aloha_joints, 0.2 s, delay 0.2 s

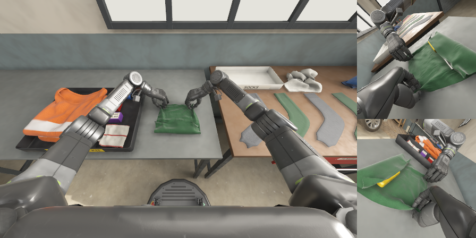R joints 63 20 -57 55 92 -73 -69, 564 -83 13, 0 5 -100, 0 100 5, 2, tips 15 41 122, 21 58 124, 4 58 124, -12 56 122, -28 58 109. L joints 58 22 -48 59 85 -75 -65, 566 103 13, 1 -6 -100, -8 99 -6, 3, tips 16 -40 122, 21 -57 124, 4 -58 124, -13 -56 122, -28 -57 109. Torso joints 282. Base. Head 0 52. Camera 91 0 562, 58 0 -82, 0 -100 0
[1.019, 0.376, -0.846, 1.031, 1.483, -1.303, -1.131, 0.03, 0.016, -0.040, 0.122, 0.021, -0.057, 0.124, 0.004, -0.058, 0.124, -0.013, -0.056, 0.122, -0.028, -0.057, 0.109, 1.099, 0.350, -0.998, 0.965, 1.606, -1.282, -1.200, 0.02, 0.015, 0.041, 0.122, 0.021, 0.058, 0.124, 0.004, 0.058, 0.124, -0.012, 0.056, 0.122, -0.028, 0.058, 0.109, 0.282, 0.000, 0.000, 0.000, 0.002, 0.908]

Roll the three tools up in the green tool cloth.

[1.018, 0.371, -0.850, 1.017, 1.478, -1.302, -1.138, 0.02, 0.016, -0.043, 0.121, 0.021, -0.055, 0.123, 0.004, -0.058, 0.124, -0.013, -0.055, 0.122, -0.028, -0.057, 0.109, 1.100, 0.348, -0.999, 0.959, 1.605, -1.282, -1.203, 0.01, 0.016, 0.043, 0.121, 0.021, 0.055, 0.124, 0.004, 0.056, 0.124, -0.012, 0.054, 0.122, -0.028, 0.057, 0.109, 0.282, 0.000, 0.000, 0.000, 0.001, 0.908]
